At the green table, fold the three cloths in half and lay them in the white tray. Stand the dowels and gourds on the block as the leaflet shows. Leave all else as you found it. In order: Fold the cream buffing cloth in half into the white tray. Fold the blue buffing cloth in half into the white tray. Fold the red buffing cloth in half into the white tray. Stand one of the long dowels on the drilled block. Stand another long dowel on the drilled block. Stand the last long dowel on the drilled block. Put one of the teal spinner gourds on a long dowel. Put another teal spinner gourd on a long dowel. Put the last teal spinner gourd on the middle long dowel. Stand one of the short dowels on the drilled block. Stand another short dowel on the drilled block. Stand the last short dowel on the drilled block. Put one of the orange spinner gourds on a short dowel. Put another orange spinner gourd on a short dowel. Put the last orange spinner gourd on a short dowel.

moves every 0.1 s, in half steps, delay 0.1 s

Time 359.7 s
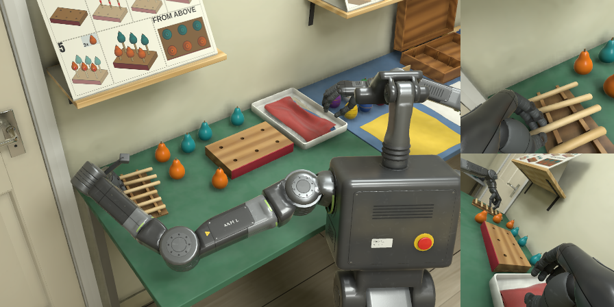C538 R583737606451587505414450508027t515526625i521567626m504568625r488568622l473569609e695716567 L419763537537591518544500410005t515463624i525443626m506443625r490460559l479460554e470740462

L503468498r500499498l500499498
L503460498
L502456496
L502458496t504473488r499498499
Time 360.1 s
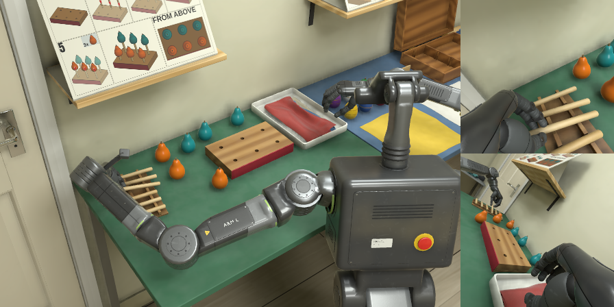C538 R583737606451587505414450508027t515526625i521567626m504568625r488568622l473569609e695716567 L419757537537591518543500410005t514463624i525444625m505443625r490459556l478459551e469739463

L502466496e494484506
L504476495
L502486496
hold
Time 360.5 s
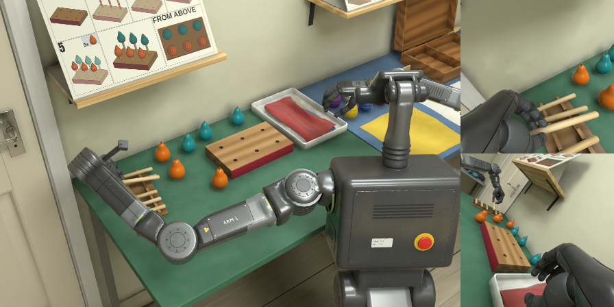C538 R583737606450587505414450508027t515526625i521567626m504568625r488568622l473569609e695716567 L419751536536591518543500410005t514463624i525444625m505443625r490457556l478459551e468736463

L502496499
hold
hold
L511482498503504505500
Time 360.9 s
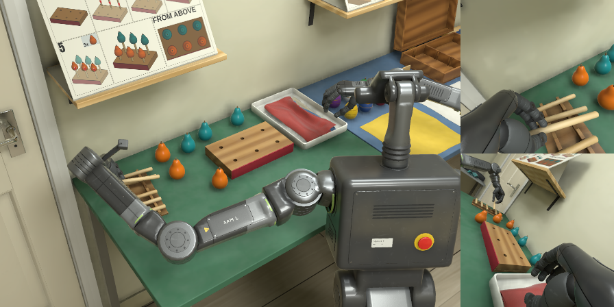C538 R583737606451587505414450508027t515526625i521567626m504568625r488568622l473569609e695716567 L419750536537591518543500410005t514463624i525444625m505443625r490457556l478459551e468736464

L523466500504510511500
L536450502506516518500
L541442504508520521500
L546440508509522523500
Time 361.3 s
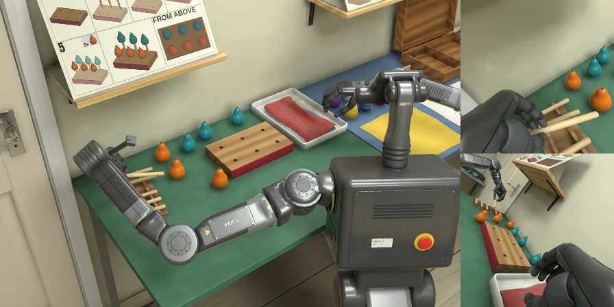C538 R583737606451587505414450508027t515526625i521567626m504568625r488568622l473569609e695716567 L424743537530594518535507407005t514463624i525444625m505443625r490457556l478459551e469737462

L547444510510522525500
L547452514509520523500e501498495
L547456517509522523500
L549462520509522523500
